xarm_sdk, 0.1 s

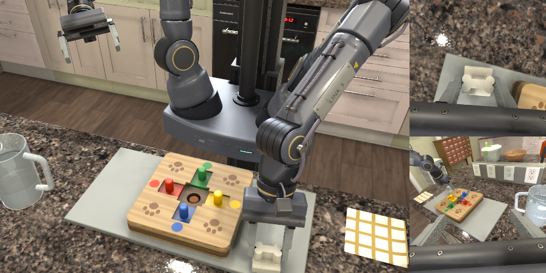R 290 -318 256, 71 62 -34, 63 -77 -10, 110. L 548 200 50, 33 7 -94, 20 -98 0, 51. Camera 970 233 662, -73 -28 -63, -35 94 -1
right.set_servo_cartesian([289.8, -317.6, 255.8, -163.9, -69.1, 24.0])
right.set_gripper_position(850)
left.set_servo_cartesian([547.7, 199.6, 49.6, 180.0, -19.9, 11.7])
left.set_gripper_position(398)

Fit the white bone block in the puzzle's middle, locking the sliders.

right.set_servo_cartesian([289.7, -317.7, 255.8, -163.7, -69.2, 23.9])
left.set_servo_cartesian([547.4, 199.9, 49.9, 180.0, -19.9, 11.7])
left.set_gripper_position(303)
